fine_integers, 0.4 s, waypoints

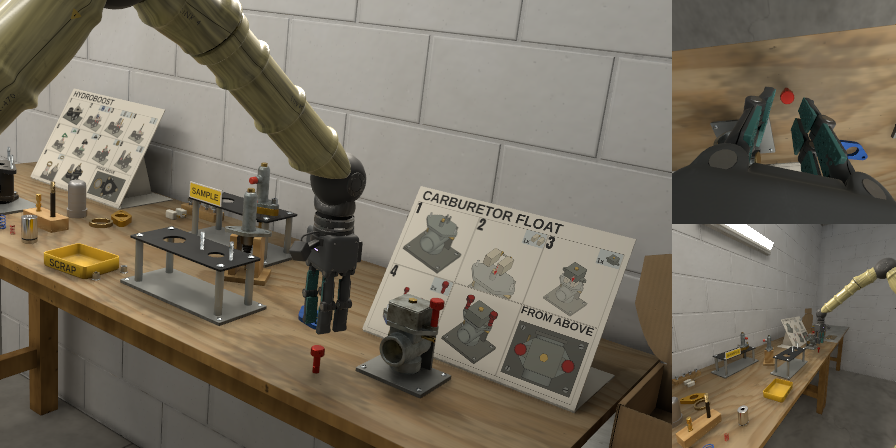R 796 -146 102, 1 0 -100, 6 100 0, 34. Base. Camera 111 -1135 595, 55 79 -27, 83 -55 9
79627,-14618,10183,992,31350,72,3365,0,0,0

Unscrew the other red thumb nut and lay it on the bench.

82596,-16808,14823,14107,27994,59,3420,0,0,0
